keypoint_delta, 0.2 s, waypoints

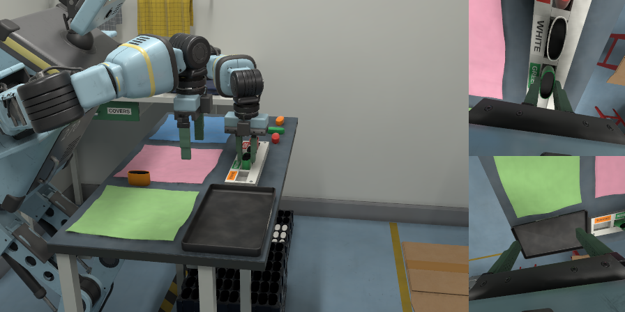R -99 454 1186, 0 100 0, 18 0 98, 110. L 24 592 1442, 0 100 1, 98 1 -22, 25. Base. Camera 642, -1 38 93, 100 2 0

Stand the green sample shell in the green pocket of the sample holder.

R500500500 L500510501496499500504499497 B500500500
